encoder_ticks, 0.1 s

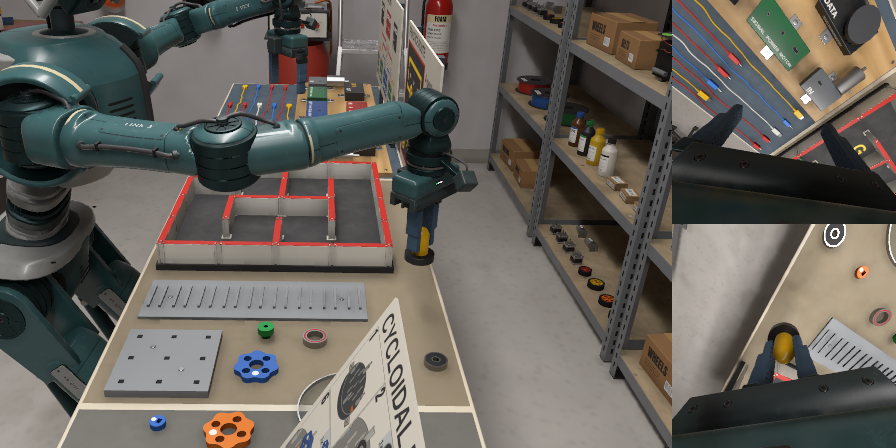R joints 91 23 -82 45 -95 96 -113, 628 -236 964, 0 0 -100, -71 -70 -1, 25. L joints 100 81 -81 103 -84 109 -122, 386 438 1037, 0 0 -100, 57 -82 0, 110. Torso joints 357. Base. Camera 463 -1153 1448, 3 89 -45, 100 -2 3
3081,2307,1119,2562,962,3145,768,25,3189,2965,1130,3218,1093,3285,664,110,357,0,0,2048

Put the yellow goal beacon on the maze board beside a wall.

3077,2337,1122,2630,966,3148,806,0,3189,2966,1130,3219,1094,3285,665,110,357,0,0,2048
